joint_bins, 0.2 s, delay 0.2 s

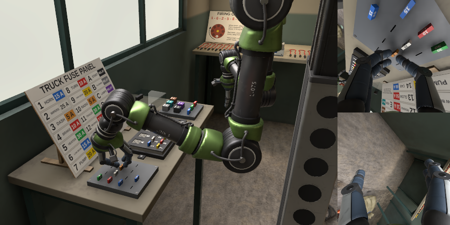R joints 57 -6 114 -6 -109 -9, 299 -581 2, 34 -52 -78, 55 -57 61, 126, tips 0 -75 146, 12 74 147, -12 74 147. L joints 15 -5 120 7 -87 -152, 446 248 41, -5 -42 -90, 81 52 -29, 8, tips 0 13 146, 12 -12 147, -12 -12 146. Torso joints 608. Base. Camera 12 938 572, 33 -85 -41, -93 -36 0

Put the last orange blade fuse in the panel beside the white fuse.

128 128 128 128 128 128 255 128 128 128 128 128 128 128 128 128 128 127 128 128 129 128 12 128 126 127 128 130 128 128 129 128 128 128 128 128
